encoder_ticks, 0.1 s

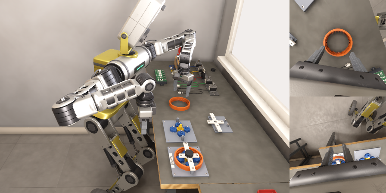R joints 121 83 -100 132 -73 103 19, 290 -310 161, 0 0 -100, -53 84 0, 30. L joints 110 57 -104 139 -82 84 -30, 292 183 93, 1 0 -100, -94 34 -1, 80. Torso joints 322. Base. Camera 618 -1016 773, -36 78 -51, 90 44 4
3423,2993,911,3555,1219,3217,2260,30,3295,2697,861,3625,1114,2998,1705,80,322,0,0,2048

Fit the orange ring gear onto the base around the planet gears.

3423,2992,911,3554,1219,3217,2260,30,3271,2692,847,3627,1081,2984,1712,80,322,0,0,2048
